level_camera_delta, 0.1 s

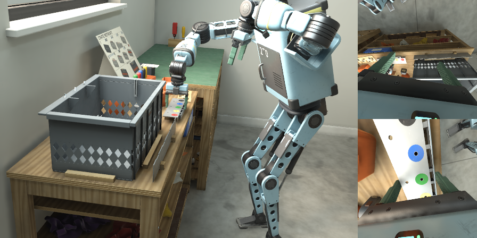R 21 659 1913, 0 100 1, 99 0 -15, 88. L 254 320 1566, -18 98 9, -45 0 -89, 110. Base. Camera 703, 2 36 93, 100 -5 0

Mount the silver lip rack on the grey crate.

R504472507499501500487
